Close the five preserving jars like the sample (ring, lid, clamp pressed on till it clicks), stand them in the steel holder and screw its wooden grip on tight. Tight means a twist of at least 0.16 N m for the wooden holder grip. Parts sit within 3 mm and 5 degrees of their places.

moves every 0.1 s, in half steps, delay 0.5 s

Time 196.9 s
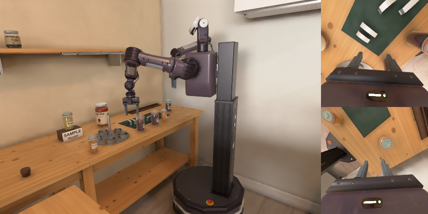C514 R528567676500600501467499595038e597474690 L444603594501600500597499474071e464500532

hold
hold
hold
hold
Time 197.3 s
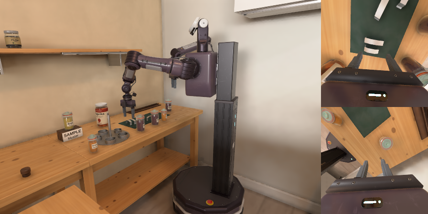C514 R528567676500600501467500595038e598474690 L437608603500600500579500439071e464505542

hold
L504522496
L506544495500500502500
L504546496
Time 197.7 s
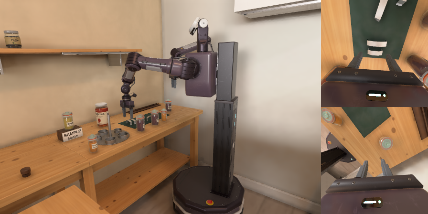C514 R528567676500600501467499595038e598474690 L436609604501600500576500435071e464506542

L502534498
L502524498
L502516498
L502508498
